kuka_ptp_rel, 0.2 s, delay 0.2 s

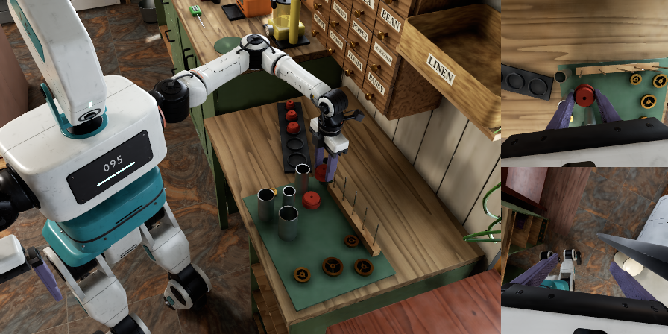R joints -2 123 34 117 -45 99 -125, 300 -310 396, -1 0 -100, -22 -97 0, 128. L joints 80 94 -84 100 -90 86 -104, 350 538 140, 0 0 -100, 94 -34 0, 51. Torso joints 313. Base. Camera 852 -265 1128, -49 48 -72, 71 70 -2

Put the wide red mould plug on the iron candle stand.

R: PTP_REL {A1 -0.05, A2 -0.03, A3 -0.03, A4 -0.04, A5 -0.05, A6 -0.01, A7 -0.05}
L: PTP_REL {A1 1.89, A2 6.94, A3 -2.11, A4 1.25, A5 0.19, A6 -0.27, A7 -4.98}
L: GRIP(44.7)
